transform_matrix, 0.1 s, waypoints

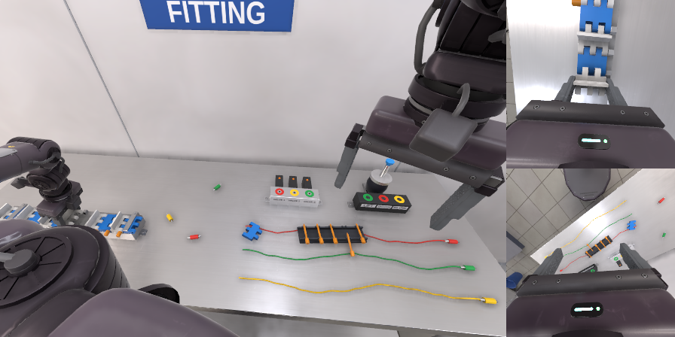R 374 9 444, 0 0 -100, 0 100 0, 110. L 117 772 72, -16 28 -95, 87 49 0, 56. Base. Camera 121 51 671, 60 41 -69, 57 -82 0
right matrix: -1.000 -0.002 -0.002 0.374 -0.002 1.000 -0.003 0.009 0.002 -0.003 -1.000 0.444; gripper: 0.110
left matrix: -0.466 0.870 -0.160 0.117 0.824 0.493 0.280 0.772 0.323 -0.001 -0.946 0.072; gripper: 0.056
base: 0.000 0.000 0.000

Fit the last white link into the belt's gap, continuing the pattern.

right matrix: -1.000 0.000 0.000 0.374 0.000 1.000 -0.010 0.009 0.000 -0.010 -1.000 0.444
left matrix: -0.466 0.870 -0.161 0.117 0.824 0.493 0.280 0.772 0.323 -0.002 -0.946 0.064; gripper: 0.047
